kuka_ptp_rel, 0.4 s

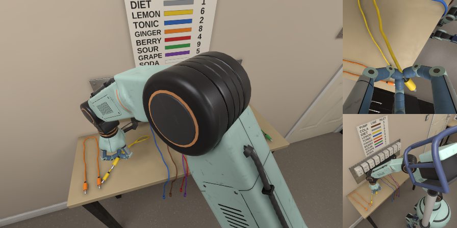R joints -33 28 92 -6 53 -136, 435 288 960, 1 0 -100, -99 12 -1, 0, tips 0 -1 132, 10 8 132, -9 4 131. Torso joints 262. Base. Camera 52 187 1515, 69 -20 -69, -28 -96 0

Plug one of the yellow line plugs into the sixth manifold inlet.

PTP_REL {A1 -0.37, A2 -7.02, A3 -7.69, A4 0.67, A5 18.44, A6 17.79}
GRIP(13.3)
SET_thumb({thumb_x 0.0, thumb_y 6.9, thumb_z -8.3})
SET_index({index_x -8.3, index_y -4.7, index_z -11.2})
SET_middle({middle_x 9.2, middle_y -4.5, middle_z -11.0})
